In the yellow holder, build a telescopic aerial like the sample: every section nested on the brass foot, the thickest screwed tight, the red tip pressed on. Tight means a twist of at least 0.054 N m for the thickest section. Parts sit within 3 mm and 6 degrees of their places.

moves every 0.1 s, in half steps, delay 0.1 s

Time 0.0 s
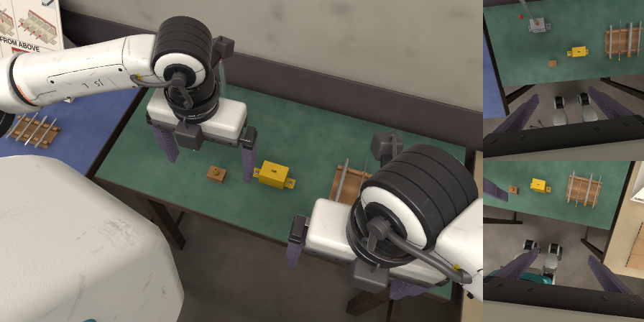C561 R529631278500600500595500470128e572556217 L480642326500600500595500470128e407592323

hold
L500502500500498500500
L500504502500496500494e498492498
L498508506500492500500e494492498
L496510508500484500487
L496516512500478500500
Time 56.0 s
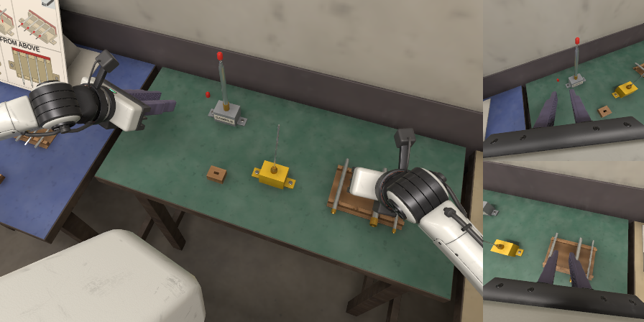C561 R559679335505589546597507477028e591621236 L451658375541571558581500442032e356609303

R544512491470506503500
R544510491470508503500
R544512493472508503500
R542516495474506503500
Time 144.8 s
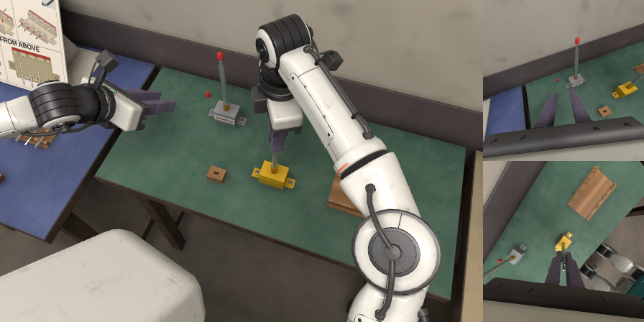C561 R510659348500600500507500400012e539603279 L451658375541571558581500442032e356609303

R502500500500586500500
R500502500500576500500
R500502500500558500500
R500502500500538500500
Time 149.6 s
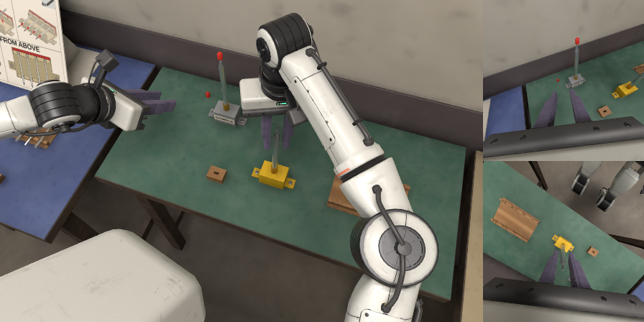C561 R510659348500600499400500491026e540611282 L451658376541571558581500442032e356609303

hold
R500500500500500500497
hold
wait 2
R500500500500500500497
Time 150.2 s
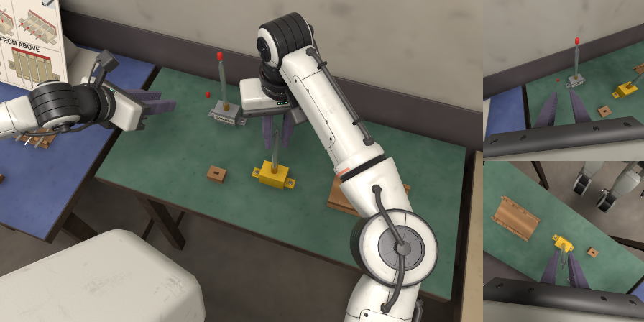C561 R510659348500600499401500490023e540611282 L451658376541571558581500442032e356609303

hold
R500500500500500500497
hold
R500500500500500500497
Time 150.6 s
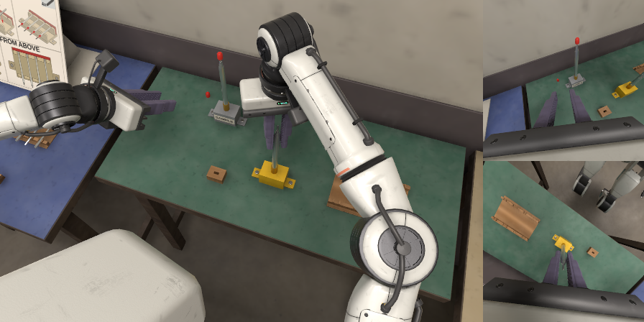C561 R510659348500600499401500490017e540611282 L451658376541571558581500442032e356609303

hold
R500500500500500500497
hold
R500500500500500500497
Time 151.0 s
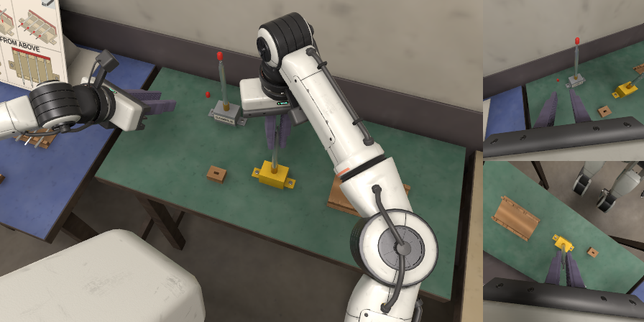C561 R510659348500600499401500490012e540611282 L451658376541571558581500442032e356609303

hold
R500500500500502500500
R500500500500510500500
R500500500500522500500
R500500500500542500500
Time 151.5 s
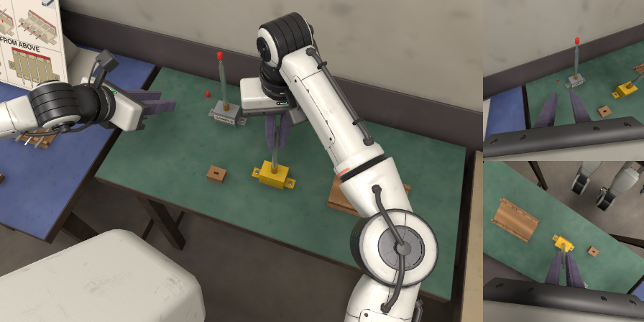C561 R510659348500600500400500495012e540611282 L451658376541571558581500442032e356609303

R500500500500560500500
R500500500500576500500
R498500500500586500500e500492498
R498500500500590500500
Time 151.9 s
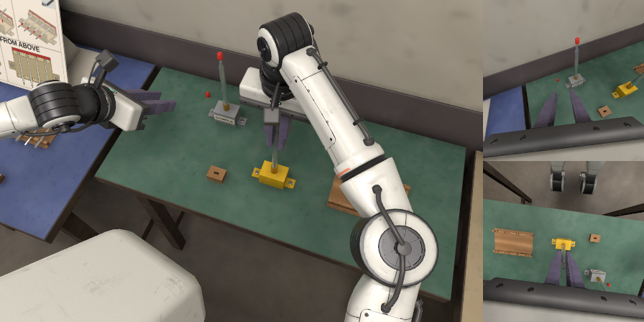C561 R510659348499600500410499544012e540611282 L451658376541571558581500442032e356609303

R498500500500590500500
R500500500500590500500
R500498500500590500500e498490496
R502498500500590500500
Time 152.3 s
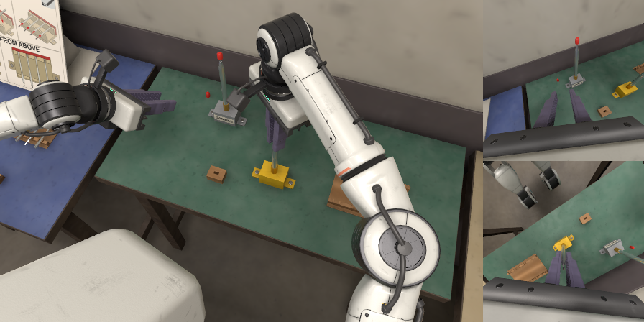C561 R510659348499600500459500591012e540610282 L451658376541571558581500442032e356609303

R502498500500590500500
R500498500500590500500
R500498500500590500500e496490498
R500498500500590500500
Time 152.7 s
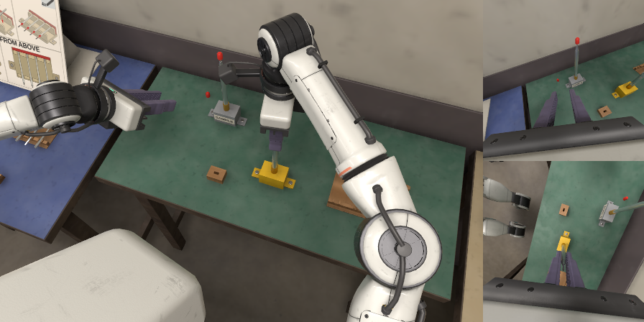C561 R510659348500600501527500596012e540609281 L451658376541571558581500442032e356609303

R500498498500590500500
R500498498500590500500
R502500500498592500500e496492498
R500500500498592500500
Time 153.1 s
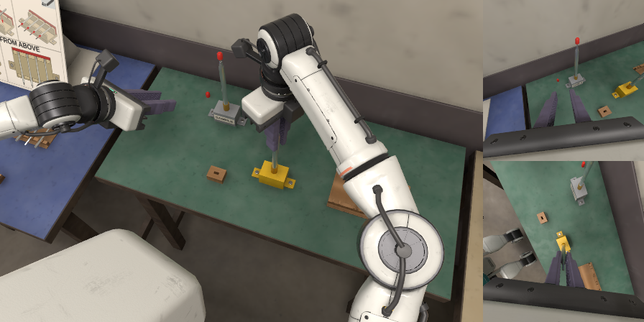C561 R510659348500600501583499556012e541608281 L451658376541571558581500442032e356609303

R500500500500590500500
R500500498500590500500
R500500498500590500500e498490496
R500500498500590500500
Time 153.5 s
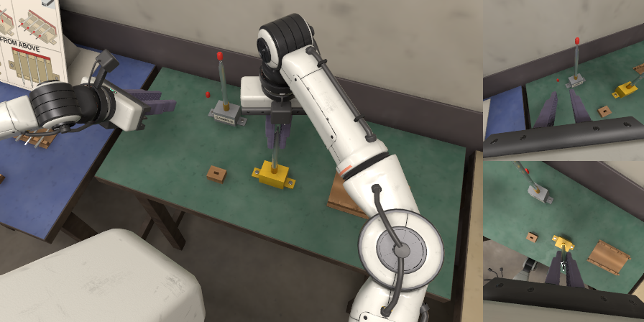C561 R510659348500600500599500489012e540607280 L451658376541571558581500442032e356609303

R500500498500590500500
R500500500500590500500e494492498
R500500500498590500500
R500500500500590500500
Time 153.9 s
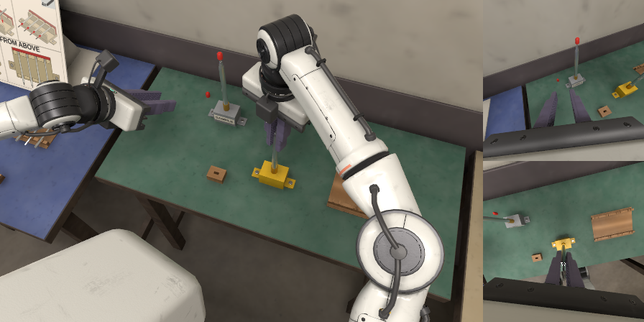C561 R510659348500600500570500428012e540604279 L451658375541571558581500442032e356609303

R500500500500590500500e496490496
R500500500500590500500
R500500500500590500500
R500500500500590500500
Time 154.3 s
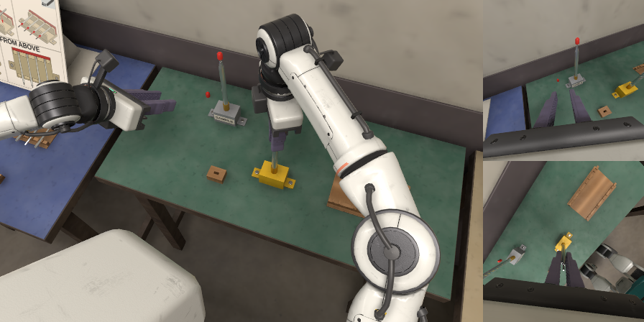C561 R510659348500600500507500400012e538603279 L451658376541571558581500442032e356609303

R500500500500588500500e492490498
R498500500500582500500
R498500500500570500500
R500500500500548500500
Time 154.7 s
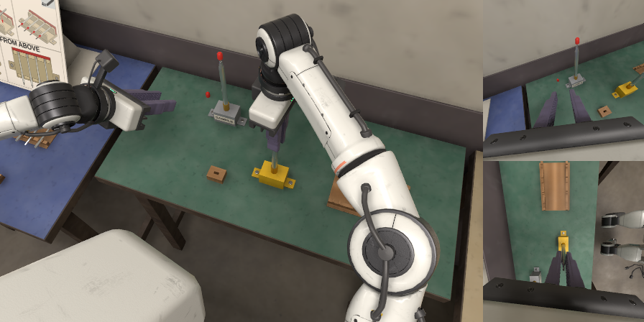C561 R510659348500600500446500416012e537601279 L451658375541571558581500442032e356609303

R500500500500528500500
R500500500500514500500
hold
hold
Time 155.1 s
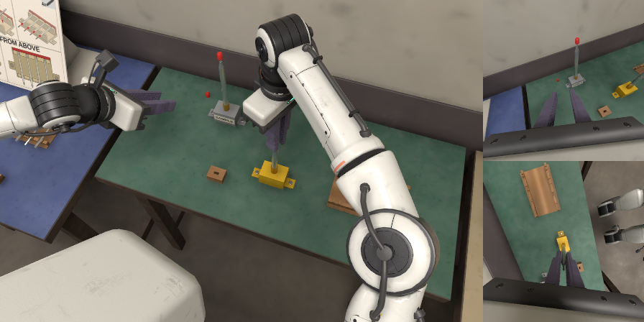C561 R510659348500600500430500428012e537601278 L451658375541571558581500442032e356609303

R500500500500500500514
hold
hold
hold
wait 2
